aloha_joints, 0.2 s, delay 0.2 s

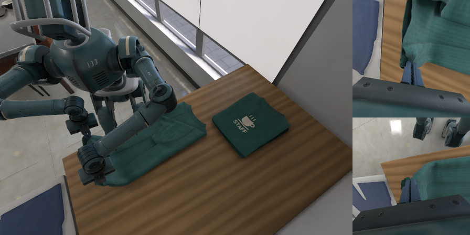R joints 110 12 -104 117 -81 88 -106, 332 -38 151, 11 -24 -97, -45 86 -26, 2. L joints 99 27 -100 84 -80 69 -96, 541 63 153, 13 -23 -96, -45 85 -27, 3. Torso joints 363. Base. Camera 694 399 849, -51 -2 -86, 7 100 -6
[1.724, 0.466, -1.747, 1.473, -1.404, 1.208, -1.672, 0.03, 1.911, 0.213, -1.818, 2.040, -1.410, 1.529, -1.858, 0.02, 0.363, 0.000, 0.000, 0.000]

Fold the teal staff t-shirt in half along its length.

[1.742, 0.580, -1.713, 1.562, -1.374, 1.207, -1.696, 0.00, 1.950, 0.104, -1.774, 1.984, -1.346, 1.594, -1.812, 0.00, 0.363, 0.000, 0.000, 0.000]
